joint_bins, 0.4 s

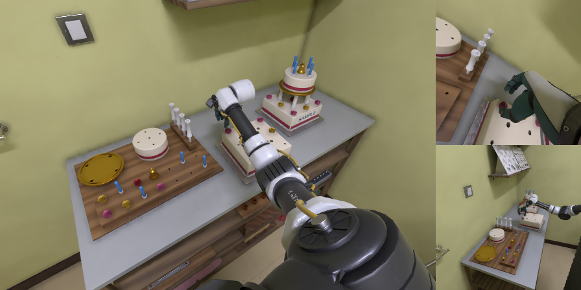R joints 35 35 69 25 -69 6, 572 -537 173, 3 -2 -100, 95 -31 3, 39, tips 15 19 124, 24 73 125, 6 74 125, -10 41 62, -21 40 56. Torso joints 451. Base. Head -41 44. Camera 54 -60 717, 54 -47 -70, -66 -76 0

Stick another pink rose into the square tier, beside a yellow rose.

123 107 157 136 109 97 103 128 128 128 128 129 128 128 128 128 128 128 129 128 128 129 128 128 128 128 128 128
